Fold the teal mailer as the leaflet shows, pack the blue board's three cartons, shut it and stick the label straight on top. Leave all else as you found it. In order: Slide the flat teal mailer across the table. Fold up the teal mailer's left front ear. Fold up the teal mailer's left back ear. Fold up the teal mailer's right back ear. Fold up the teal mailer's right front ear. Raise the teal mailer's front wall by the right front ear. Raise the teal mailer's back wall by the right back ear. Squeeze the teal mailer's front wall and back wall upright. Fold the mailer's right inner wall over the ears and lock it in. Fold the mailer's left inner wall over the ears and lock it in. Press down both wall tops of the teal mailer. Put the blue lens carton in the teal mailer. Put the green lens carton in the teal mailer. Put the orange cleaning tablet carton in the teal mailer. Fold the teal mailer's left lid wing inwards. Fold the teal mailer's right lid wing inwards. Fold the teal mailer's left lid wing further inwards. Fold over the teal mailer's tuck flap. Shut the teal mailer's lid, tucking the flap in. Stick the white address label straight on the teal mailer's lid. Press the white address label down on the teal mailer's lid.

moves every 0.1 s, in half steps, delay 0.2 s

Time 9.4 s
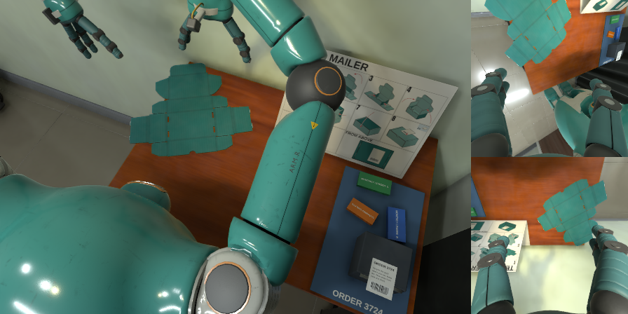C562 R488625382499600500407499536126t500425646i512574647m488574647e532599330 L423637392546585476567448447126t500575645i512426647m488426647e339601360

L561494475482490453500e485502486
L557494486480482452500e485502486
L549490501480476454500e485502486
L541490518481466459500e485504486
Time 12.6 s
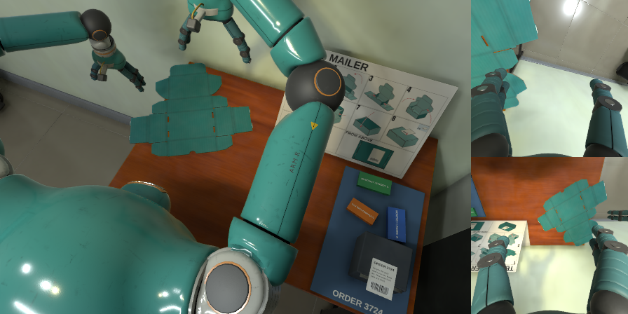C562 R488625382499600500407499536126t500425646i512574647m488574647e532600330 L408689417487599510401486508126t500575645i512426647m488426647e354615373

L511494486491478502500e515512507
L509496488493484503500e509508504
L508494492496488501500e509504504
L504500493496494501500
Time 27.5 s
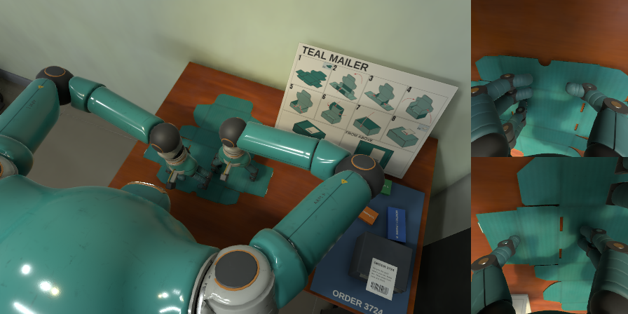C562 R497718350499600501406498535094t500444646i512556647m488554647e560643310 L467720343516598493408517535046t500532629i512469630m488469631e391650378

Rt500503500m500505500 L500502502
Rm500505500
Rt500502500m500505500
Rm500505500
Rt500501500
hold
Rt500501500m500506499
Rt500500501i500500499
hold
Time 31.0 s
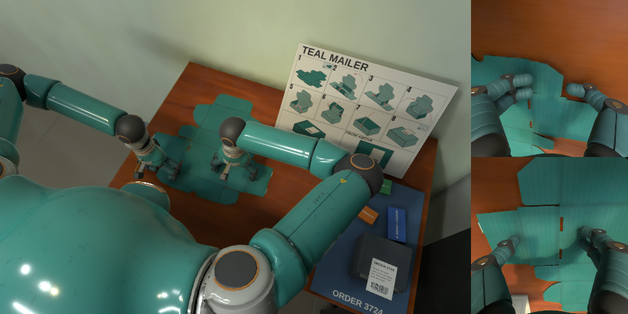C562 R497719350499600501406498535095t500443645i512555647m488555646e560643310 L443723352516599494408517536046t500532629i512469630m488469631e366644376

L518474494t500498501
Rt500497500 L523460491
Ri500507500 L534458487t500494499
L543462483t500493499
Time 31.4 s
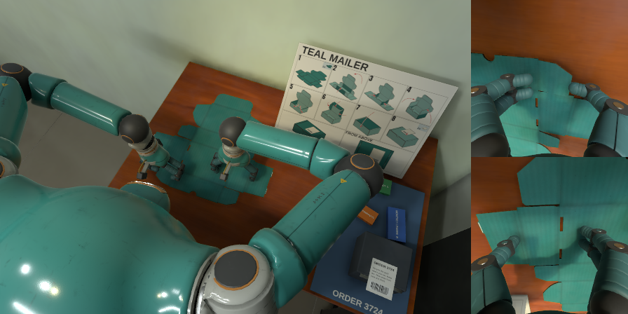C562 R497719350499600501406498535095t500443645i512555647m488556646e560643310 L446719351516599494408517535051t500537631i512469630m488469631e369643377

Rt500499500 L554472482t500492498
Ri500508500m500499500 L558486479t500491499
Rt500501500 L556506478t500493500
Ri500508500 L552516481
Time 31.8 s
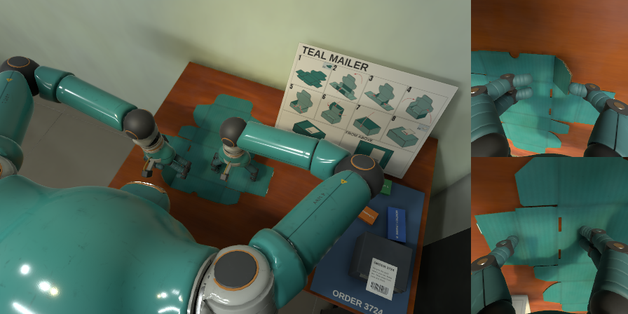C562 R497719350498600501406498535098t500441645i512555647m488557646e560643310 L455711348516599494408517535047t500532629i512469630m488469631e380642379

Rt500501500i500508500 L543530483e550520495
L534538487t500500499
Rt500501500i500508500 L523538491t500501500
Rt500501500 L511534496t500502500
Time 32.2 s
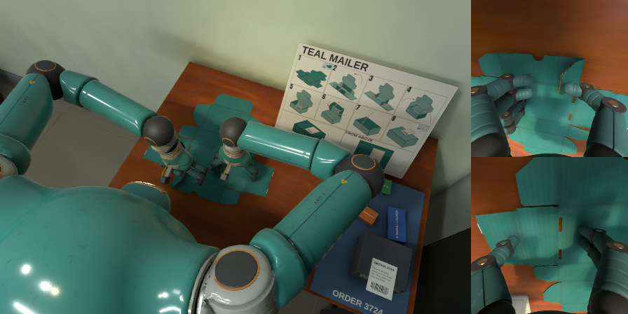C562 R497719350498600501406498535097t500442645i512555647m488556646e560643310 L465716344516599494408517536042t500528629i512469630m488469631e390647379

L502520500t500503501
L500508500
Rt500501500 Lt500504502
Rt500501501
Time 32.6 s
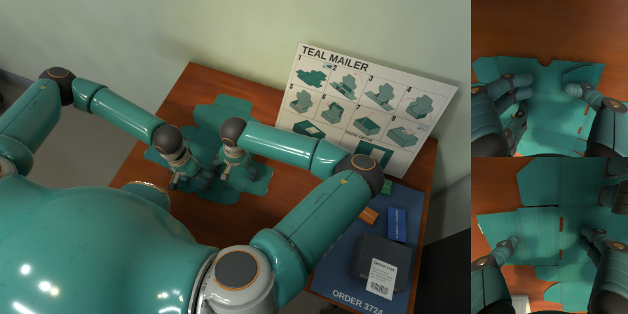C562 R497719350498600501406498535097t500442645i512556647m488556646e560643310 L467721343516598494408517536043t500529628i512469630m488469631e392650378

Ri500507499 L498500501t500504502
R499520498 L491482504t500504502
L483460510500498500500t500504502
R500522498t500502500 L473452529t500503501
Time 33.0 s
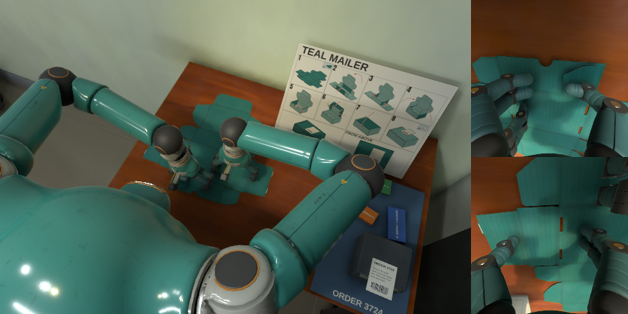C562 R497719350499600501406498535097t500442645i512557647m488556646e560643310 L467720343516599494408517536045t500531629i512469630m488469631e391649378

L464458551t500501501
Rt500502501 L470478575t500499500
Rt500502501m500500501 L481498590
L490510598t500498499
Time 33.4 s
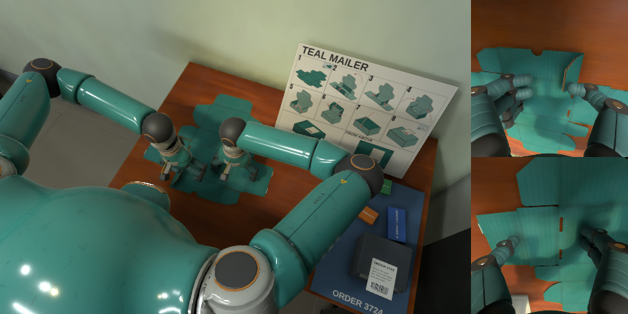C562 R497719350499600501406498535097t500442645i512557646m488556646e560643310 L461711351516599494408517535048t500534630i512469630m488469631e382641380

Ri500506500 L490512598
Rt500503501i500501500m500501501 L489516600
Ri500495501 L490520596
Rt500505501i500497501m500499501 L490522588500500500500e496500499
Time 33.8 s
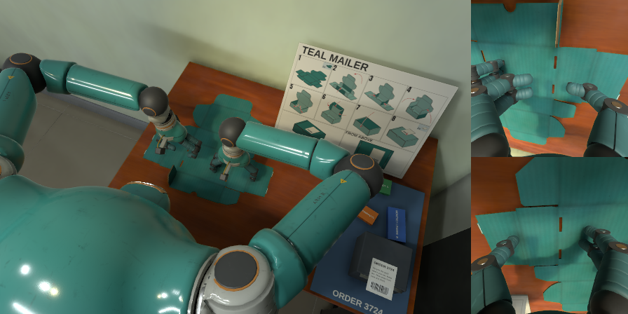C562 R497719350499600501406499535100t500442646i512563646m488555646e559643310 L457713371516599494408517535047t500532630i512469630m488469631e376639379

Rt500508501i500495501m500496501 L493522574e502500500
Rt500512500i500492501m500493501 L499524547
Rt500513500m500492501 L507528522
L511530507
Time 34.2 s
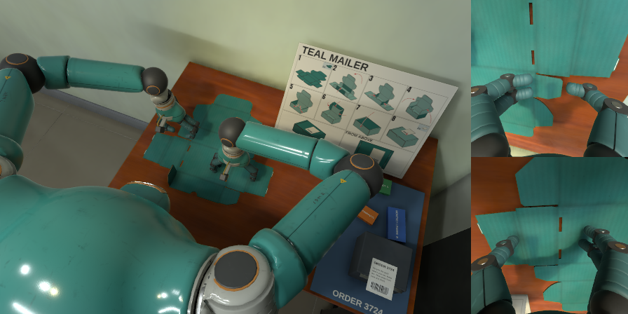C562 R497719350499600501406499535100t500441646i512561646m488555646e559643310 L455717389516599494408517535046t500532630i512469630m488469631e376640379

Rt500510501m500494501 L508528502
Rt500506501i500494501m500496501 L504518501
Rt500504501i500496501m500497501 L502508500
Rt500503501i500497501m500499501
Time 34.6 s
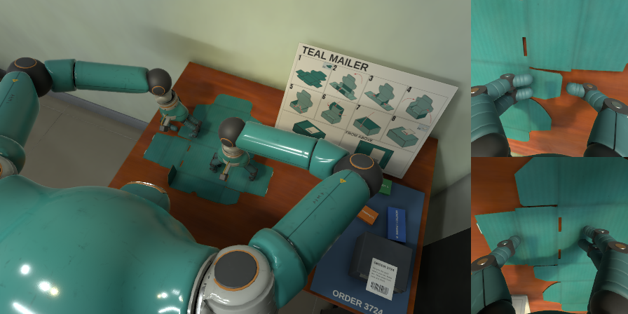C562 R497719350499600501406499535095t500445645i512560646m488554646e559643311 L456723390516599494408517535046t500532629i512469630m488469631e378643379

Rt500502501
Rt500501501i500498501m500500501 L502506499
L509502496t500501502
Rt500499500i500499500 L514498493
Rm500501500 L516492493
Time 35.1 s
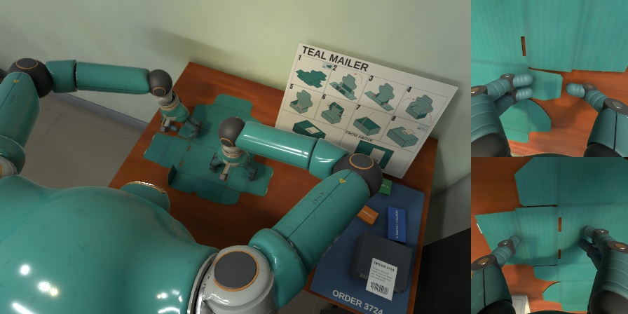C562 R497719350499600501406499535095t500445646i512559647m488554646e559643311 L457723390515599494408516535046t500532629i512469630m488469631e379643379

L515484495
L518476494
L520474492t500498500
L525474491t500496500
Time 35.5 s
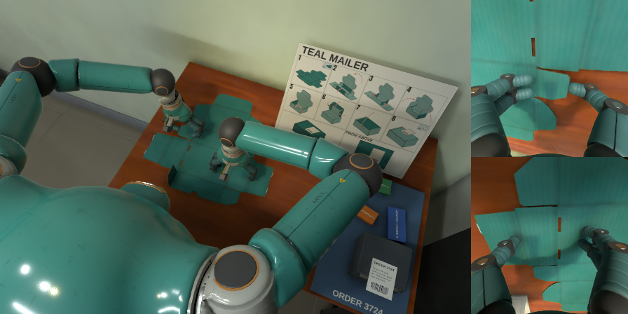C562 R497719350499600501406499535095t500444645i512559646m488554646e559643311 L460720389515599494408516535049t500535631i512469630m488469631e380642380

L527476490t500495499
L531480489t500495499
L531482489
L538486486t500498499
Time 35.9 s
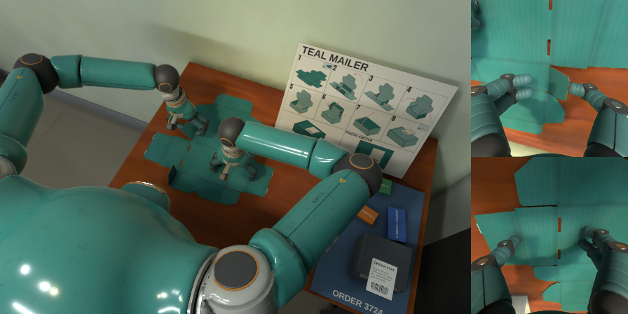C562 R497719350499600501406499535095t500444645i512559646m488554646e559643311 L465714387516599494408517535046t500532630i512469630m488469631e384640380

L547492482
L550504481t500499499e548502499
L547514482t500499499e546506496
L540528485
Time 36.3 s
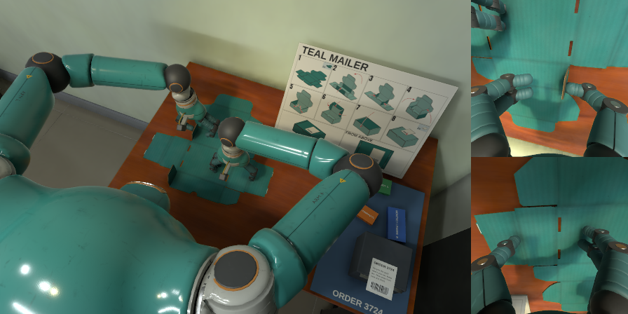C562 R497719350499600501406499535095t500444645i512559646m488554646e559643311 L474713383516599494408517535045t500531630i512469630m488469631e392640380

L533536489t500500499
L520536494
L509530498
L504520499t500501500
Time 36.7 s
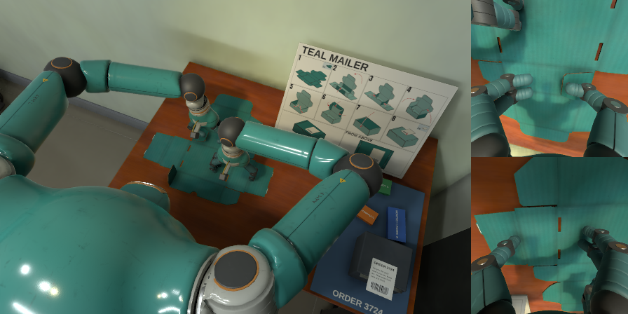C562 R497719350499600501406499535095t500444645i512559646m488554646e559643311 L481719381516599494408517535045t500531629i512469630m488469631e400644379

L502510500
hold
Lt500501502
L500502502
L493484504t500502503
L482466508
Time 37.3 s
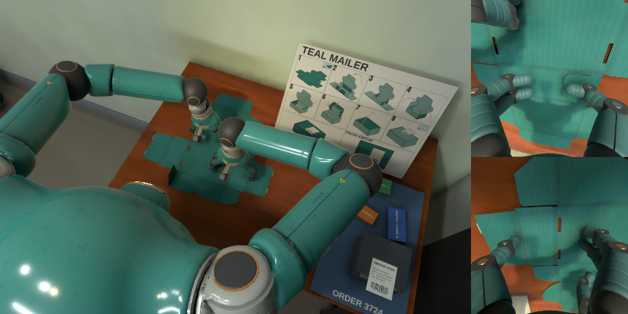C562 R497719350499600501406499535095t500444645i512559646m488554646e559643311 L481721380516599494408517535045t500531628i512469630m488469631e401645379

L464454506
L446458496
L433476480501500506500t500499500
R505518497 L425496468503500513500e454476506
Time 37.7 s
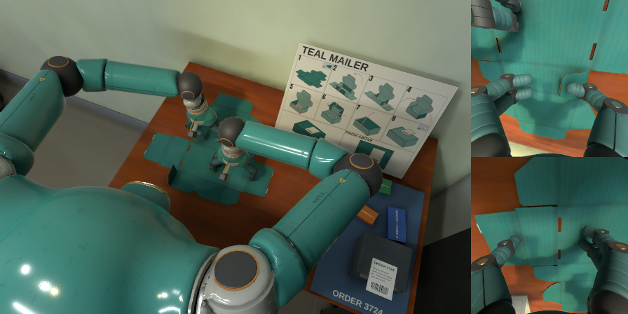C562 R497719350499600501406499535095t500444645i512559646m488554646e559643311 L476713381516599494408517535047t500533630i512469630m488469631e392640380

R505504495 L423508460506500518500t500499499
R509488498 L427508459506500518500
R514474511500500502500 L439508463507502516500
R520468529504500509500t500499500i500497500m500501500 L451506470504500511500
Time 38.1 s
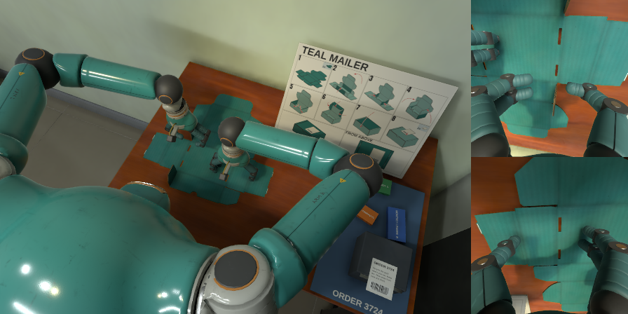C562 R497718350499600500406499535096t500444645i512559646m488555646e560643310 L460712373507600498407507535046t500532630i512469630m488469631e383637381

R528480548505502515500 L473506484501500506500
R535488561506502518500
R532492557507500516500 L500502500500500502500
R523494542506500512500
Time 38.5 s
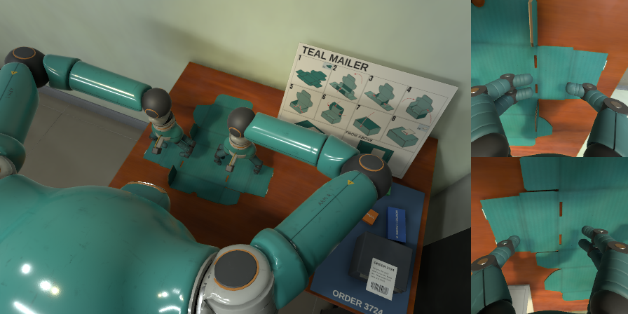C562 R502713357492600503407491536096t500443645i512557646m488556646e563640307 L451713368500600500407500536046t500532629i512469630m488469631e380636381

R511498523504500507500
hold
hold
hold
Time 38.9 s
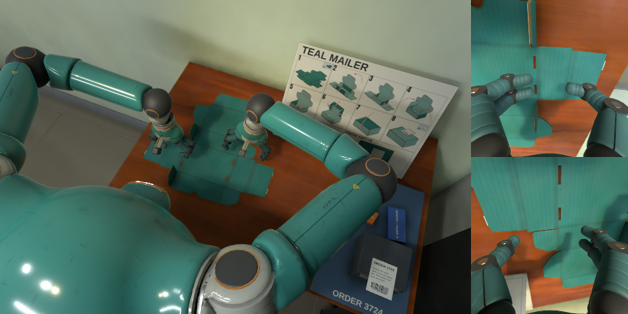C562 R506711365484598506408482535096t500443645i512556646m488556646e564640306 L451713368500600500406500535046t500532629i512469630m488469631e381636381

hold
hold
R499504498 L500504498
hold
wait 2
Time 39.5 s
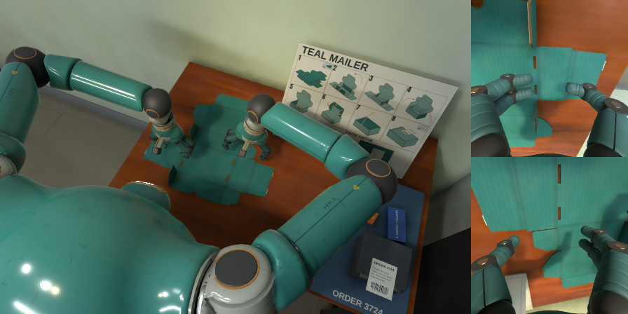C562 R505712365484598506408483535096t500443645i512556646m488556646e564640306 L451713368500600500406500535046t500532629i512469630m488469631e381636381

Lt500503502i500497503m500497502
Lt500519508i500481510m500481509
Lt500544508i500454510m500454509
Lt500559497i500438498m500439498
Lt500550489i500447488m500448488
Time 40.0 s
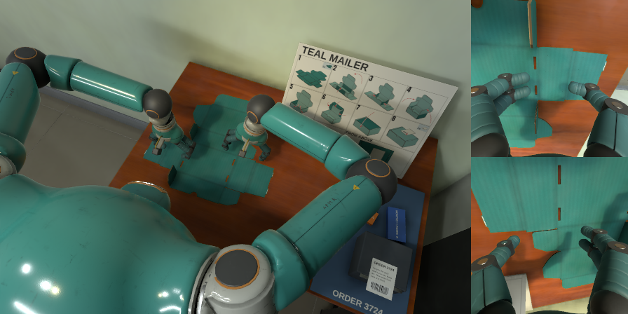C562 R505712365484598506408483535096t500443645i512556646m488556646e564641306 L451713368500600500406500535083t500550638i512450640m488450640e381636381

Lt500530487m500470487
Lt500514492
hold
Li500499499
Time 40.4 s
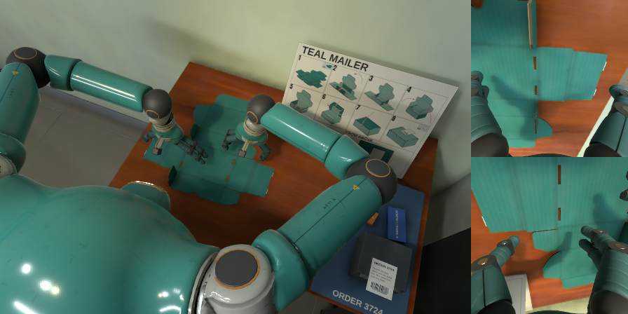C562 R505712365484598506408483535096t500443645i512556646m488556646e564641306 L451714368500600500406500535126t500600627i512398629m488399630e381636381

R502502500t500508500i500491500m500490500 L500504500t500491508i500510505m500510506
R504506501t500512500i500487500m500487498 L500508498t500488510i500513508m500513508
R505508503i500487498m500487497 L500514498t500488509i500513508m500513508
R505508503t500507499i500487491m500487489 L500518498t500488509i500511508m500511508
R505508503t500504498i500486485m500487486 L500520500t500493504i500505503m500503502
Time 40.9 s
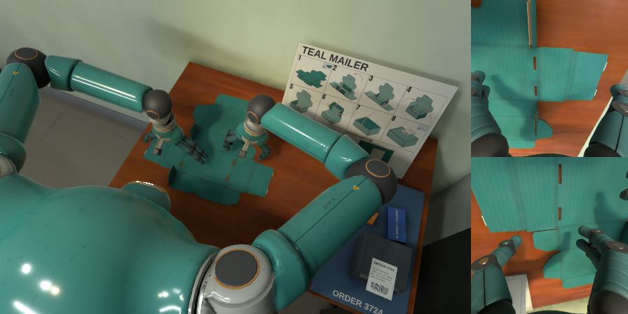C562 R506713365484598506408483535079t500451646i512547646m488546645e564641306 L451715368500600500406500535126t500594633i512408635m488408635e381637381

R507510506t500504496i500490487m500492491e497498503 L500522500t500499501i500502502m500502502
R509512506t500506492i500497494m500496494 L500520498t500497502i500503502m500504502
R509512506t500509488i500499498 L500518498t500488506i500511505m500512506
R507512504t500510492m500499500 L498516500t500499500i500502501m500503501
